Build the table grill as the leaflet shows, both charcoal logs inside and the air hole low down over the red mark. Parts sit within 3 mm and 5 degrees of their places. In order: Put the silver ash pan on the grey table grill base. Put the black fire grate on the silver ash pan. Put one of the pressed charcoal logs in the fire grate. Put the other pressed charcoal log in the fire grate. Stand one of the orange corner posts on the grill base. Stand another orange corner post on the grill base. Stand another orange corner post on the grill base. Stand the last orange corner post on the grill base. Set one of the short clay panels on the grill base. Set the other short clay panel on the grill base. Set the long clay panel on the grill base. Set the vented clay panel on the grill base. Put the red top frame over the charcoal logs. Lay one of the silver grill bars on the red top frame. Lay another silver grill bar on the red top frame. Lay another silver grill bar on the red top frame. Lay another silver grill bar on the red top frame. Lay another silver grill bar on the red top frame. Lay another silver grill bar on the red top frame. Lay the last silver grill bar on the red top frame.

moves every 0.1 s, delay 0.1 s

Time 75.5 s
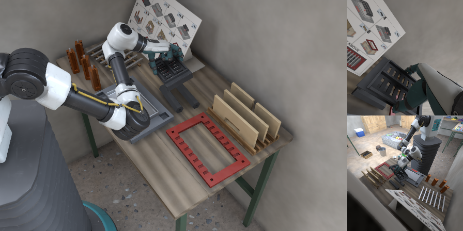C549 R492718502534593489585474545094t516493624i524603625m507602626r490542556l478542551e466702421

R457528485504494512500
R456526484503493513500
R456524483503492514500
R459520485503492514500
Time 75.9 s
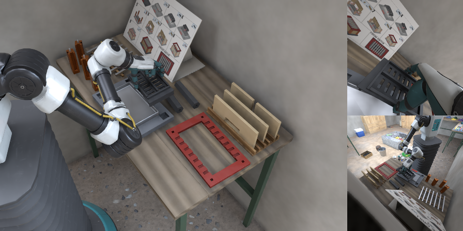C549 R474731496518598497584487552094t514494624i524603625m506602626r490543556l478542551e461708410

R464516486502492512500
R473513490501494509500
R482510493500496506500
R490505497500498503500
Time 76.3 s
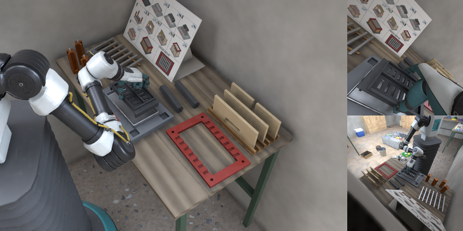C549 R460739490503600500580498560094t514494624i524603625m506602626r490543556l478542551e456711399

R494501499500499502500
R497498500
R498498500t501523502
hold
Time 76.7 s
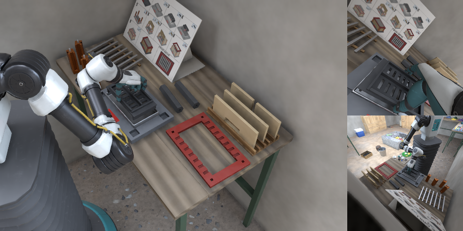C549 R458741489500600500579500561094t514494624i524603625m506602626r490543556l478542551e455711397

hold
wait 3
R498497502
Rt502523502
hold
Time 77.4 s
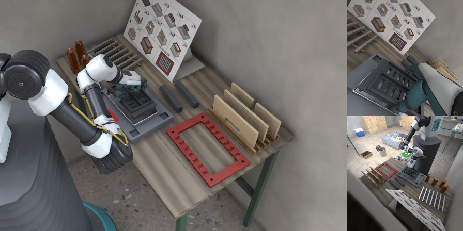C549 R458741490500600500579500561093t514494624i524603625m506602626r490543556l478542551e455712398

R499497500
hold
hold
R499499500501500499500
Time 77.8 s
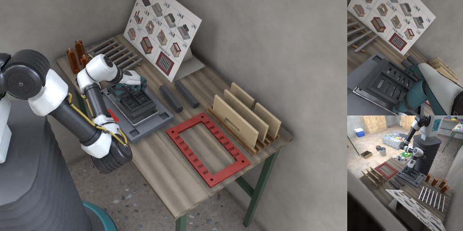C549 R458741490500600500579500561093t515494624i524603625m506602626r490543556l478542551e454712398

R498502500501500498500
R498502499501501498500
R498500500
R499500500
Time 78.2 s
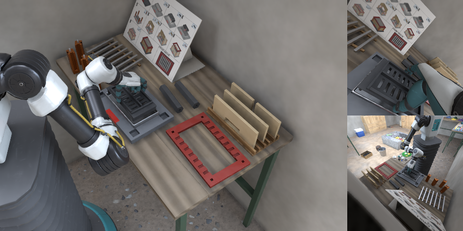C549 R458743490502600501580498561093t515494624i524603625m506602626r490543556l478542551e452713397

R499501500
R499503500
R499505500
R498505500
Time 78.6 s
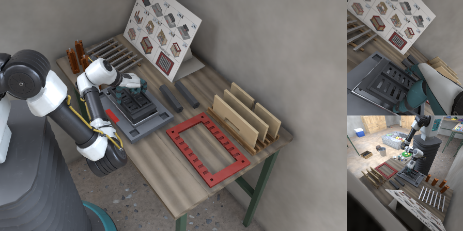C549 R459744490502600501580498560093t515494624i524603625m506602626r490543556l478542551e450714396

R498504500
R499502500
R499500500
R499499500
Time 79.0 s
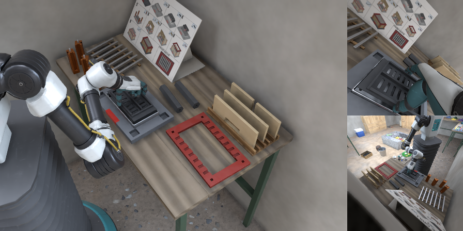C549 R458748490502600501580498560093t515494624i524603625m506602626r490543556l478542551e449715395

hold
hold
R498497500
hold
hold
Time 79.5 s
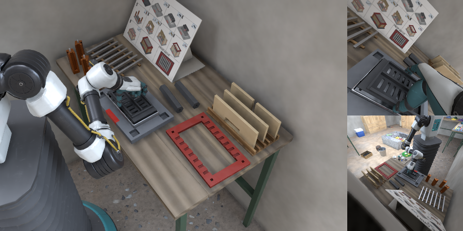C549 R458748490502600501580498560093t515494624i524603625m506602626r490543556l478542551e448715395

R499499500t500518502i500489502m500492500
Rt500507501i500496501m500497500
R499499500t500499500i500501500m500501500
Rt500497500i500502500m500503500
Rt500496499i500503499
hold
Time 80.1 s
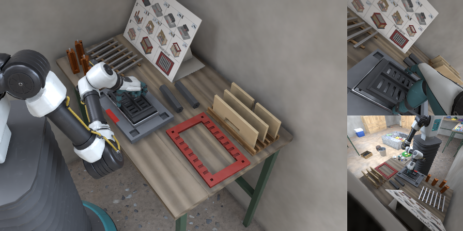C549 R458748490502600501580498560096t515490624i524605625m506604626r490543556l478542551e448715395

Rt500499500
Ri500503499
hold
Rt500499500i500502499r500500501l500500501
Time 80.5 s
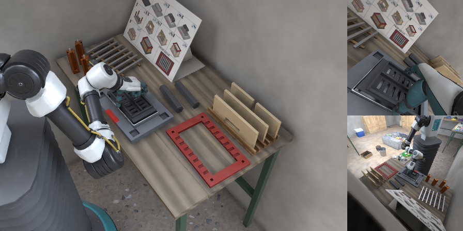C549 R458748490502600501580498560096t515488623i524606624m506605626r490543556l478542551e448715395

Rr500499502
hold
Rm500501500r500498504l501497503
R499496501i500499501r500499505l501499503
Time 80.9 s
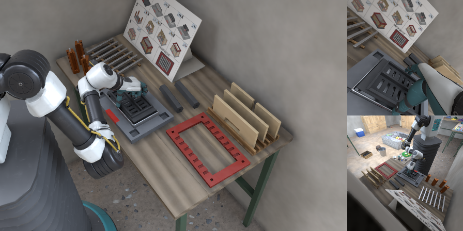C549 R458748490502600501580498560096t515487623i524607624m506605626r490542558l478542552e448715395

R499494501l501498506
R499491501r500500503
R499490500r500500502l500499504
R499490500r500500502
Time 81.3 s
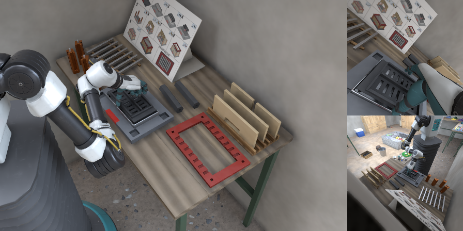C549 R459746490502600501580498560096t515488623i524606624m506606626r490541563l479539558e449714396

R498491500r500500502
R498493500
Rr500499501
R499499501
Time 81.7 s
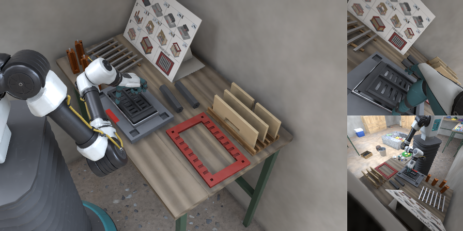C549 R458743490502600501580498560096t515488623i524605624m506606626r490541565l478539559e451713396

hold
R501498501t500505501i500494501m500496499
R512494504501500498500t500512502i500485501m500489500
R525490509502501496500t500511501m500489500
R538488513503502495500t500513500i500489500m500488500
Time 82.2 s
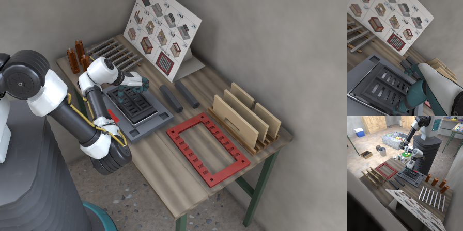C549 R462742491504600502580496560086t515495625i524595626m506599625r490540566l478539559e454712397

R545486515504503495500t500510500i500489500m500488500
R549485516504503495500t500512500i500488500m500488500
R549487517504503494500t500512500i500490500m500488500
R550489517504503493500t500505500i500500499m500499500
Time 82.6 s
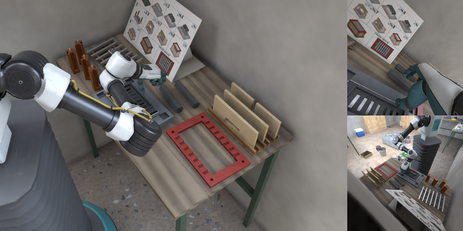C549 R482737497511599507581487557058t515509625i524581626m506584625r490540566l478539559e477692401

R550493517504503493500i500498500m500497500
R550501517504502494500t500503500m500497500
R547510516505502494500t501506499i500495500m500495499
R538521512504503494500t500503500i500499500m500497500
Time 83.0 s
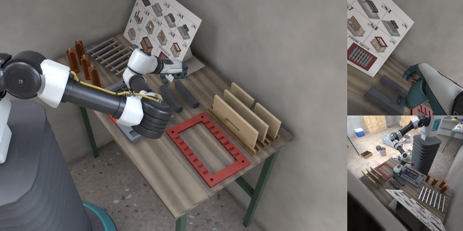C549 R504736505520597512582477552049t515514625i524578625m506579625r490540566l478539559e485679406

R524531508503502495500t500505500i500497500m500497500
R511531504502501496500t500499500i500501500m500500501
R502525501t500499500
R498516500501500499500m500501500
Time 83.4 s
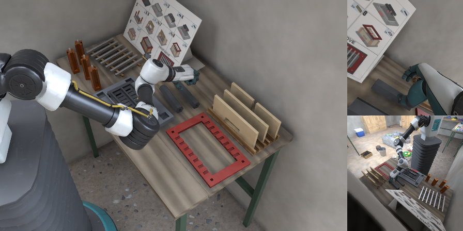C549 R514748508526595515582470549043t515518624i524576625m506577626r490540566l478539559e474695409

R497509500
R498503500
hold
R499499500
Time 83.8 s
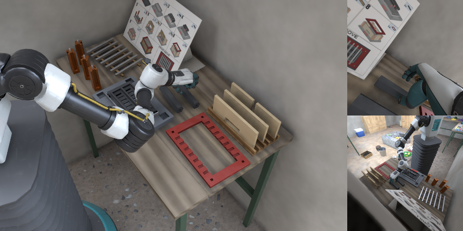C549 R514752508526595516582469549046t515517624i524577625m506577625r490540566l478539559e471699409

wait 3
R499500499
R499503499
R499508499
R499511499
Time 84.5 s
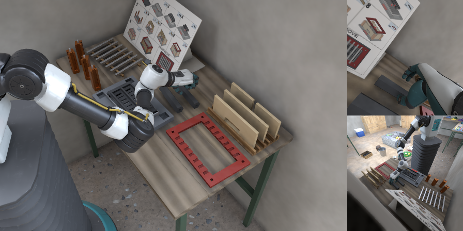C549 R514753508526595516582469549046t515517624i524577625m506577625r490540566l478539559e470700409

R499511500
R499509500
R499508500
R499506500
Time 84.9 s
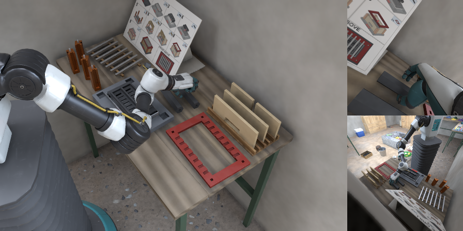C549 R514758508526595516582469549046t515517624i524577625m506577625r490540566l478539559e467703410

hold
hold
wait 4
R500498499
hold
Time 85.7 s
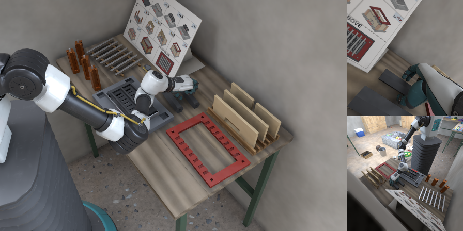C549 R514760508526595516582469549046t515517624i524577625m506577625r490540566l478539559e466704410

R499498500
hold
Rt500505500i500495500m500495500
hold
Rt500505500i500495500m500495500
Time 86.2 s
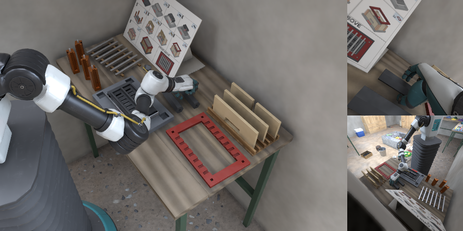C549 R514759508526595516582469549041t515519624i524575625m506575625r490540566l478539559e466704410

Rt500504500i500495500m500495500
Rt500504500i500495500m500495500
Rt500499500i500495500m500495500
Ri500495500m500495500
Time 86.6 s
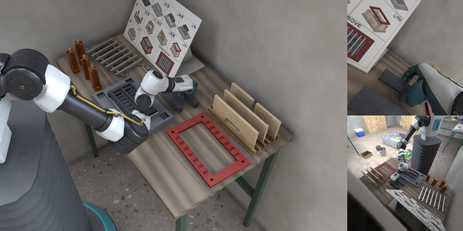C549 R514760508526595516582469549031t515522625i524569625m506569626r490540566l478539559e466704410

Rt500504499i500499499m500498499
Rt501513497i499498499m500497498r500500498l501501499
Rt502520496i499496499m500496498r500500497l501501497
R499497500t501519496i499493499m500493498
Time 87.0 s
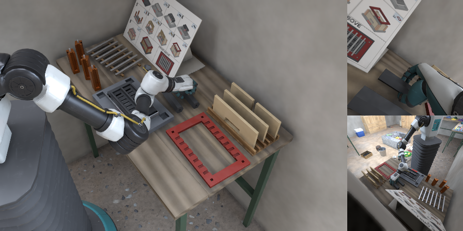C549 R514760508526595516582469549029t515524624i524568625m506568625r490540565l479539559e466704410

R499489500t501516496i499491498m500492497r500500497
R498480500m499490496r500500497l500500498
R493469498499499502500l500500498
R485463496497499503500r500500497l500501498
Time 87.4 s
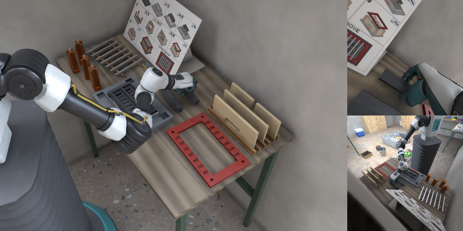C549 R514755508526595516582470549028t515525624i524568625m506568625r490540561l479540555e468702409

R474462494496498504500
R465466491496497506500m500492497r500501497l500501498
R457471489496497506500
R454477488495497506500
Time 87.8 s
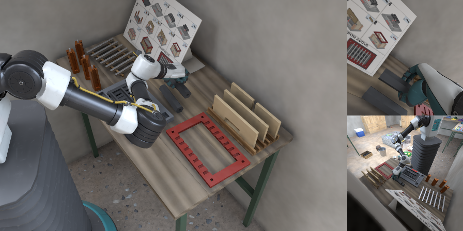C549 R502740504519597512582478553028t515525624i523568625m506568625r490540558l478541553e480688405

R452482488495497507500r500501499l500501498
R451485488495497507500
R451490488495497507500
R451494488496497507500r499501499
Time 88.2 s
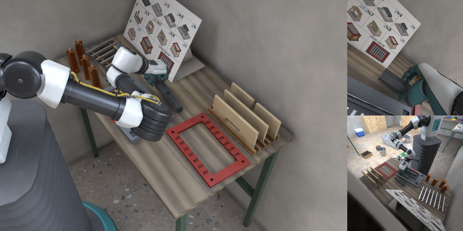C549 R482734499510599506581488558028t515525624i523568625m506568625r490542557l478542551e485680405

R456499490496498506500
R461504492496498505500
R474510495498498503500
R487514498499499502500
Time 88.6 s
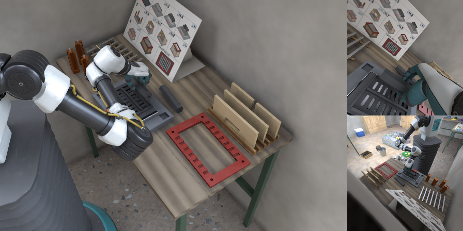C549 R464735494501600501579498561028t515525624i523568625m506568625r490542556l478542551e466703402

R495511500
R498506501
R498501500500499500500
R498500500
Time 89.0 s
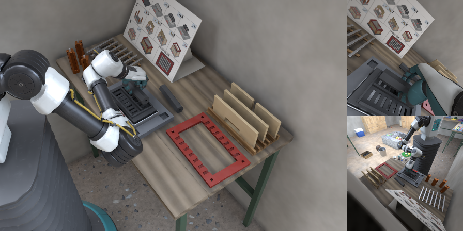C549 R463739493500600500579500561028t515525624i523568625m506568625r490542556l478542551e462707401

R498499500500500500500
hold
R499498501
hold
hold
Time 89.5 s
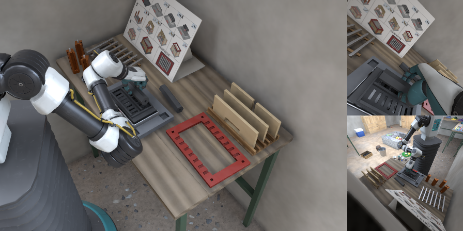C549 R463739493500600500579500561028t515525624i523568625m506568625r490542556l478542551e462707401

hold
Rt500515496r500501500
hold
hold
R498499501
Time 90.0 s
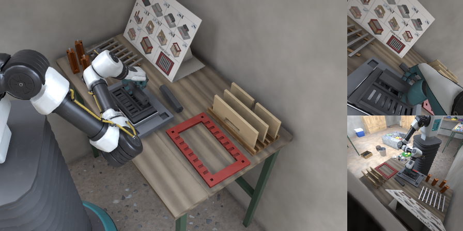C549 R463739493500600500579500561028t515525624i523568625m506568625r490543556l478542551e462707401

hold
hold
hold
R500500500501500501500
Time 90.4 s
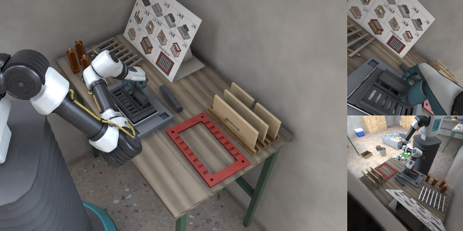C549 R463739493500600500579500561028t515525624i523568625m506568625r490543556l478542551e462707401

R500502500502501502500
R500504500
R499506500501500501500
R499506500
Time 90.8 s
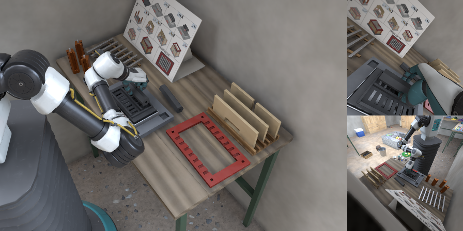C549 R463741494498600502579500561028t515525624i523568625m506568625r490543556l478542551e463706400

R498505500
R498503501
R499501501
hold
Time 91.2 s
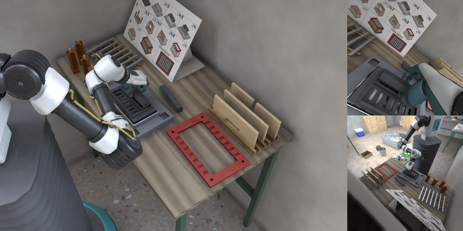C549 R463743493498600502579500561028t515525624i523568625m506568625r490543556l478542551e462707399

R499499500
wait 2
Rt501508499i500496499m500496499
Rt500501500i500499500m500499500
Rt500498500i500502500m500502500
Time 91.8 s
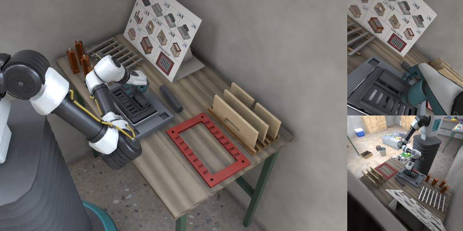C549 R463744493498600503579500561028t515525624i524568625m506568625r490543556l478542551e462707398

hold
hold
hold
Rt500501500
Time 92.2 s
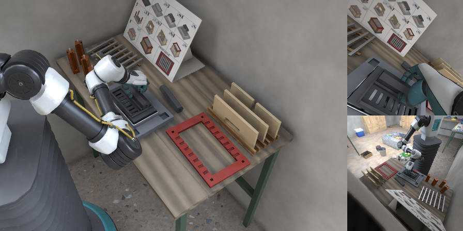C549 R463744493498600503579500561032t514523624i524569625m506570625r490543556l478542551e462707398

hold
R498499500499500499500
R498498500498500498500
R498498500498499498500
